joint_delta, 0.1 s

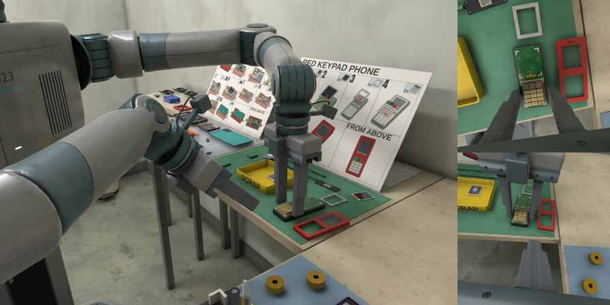R joints 83 32 -89 130 -133 63 -123, 558 38 88, 46 54 -71, 76 -65 0, 0. L joints 92 34 -98 101 91 -83 116, 607 157 26, 0 0 -100, 76 -65 0, 48. Torso joints 622. Base. Camera 740 -508 422, -35 86 -38, 93 36 -4

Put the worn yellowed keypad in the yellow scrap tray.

L505499490500502509500500 B500500500
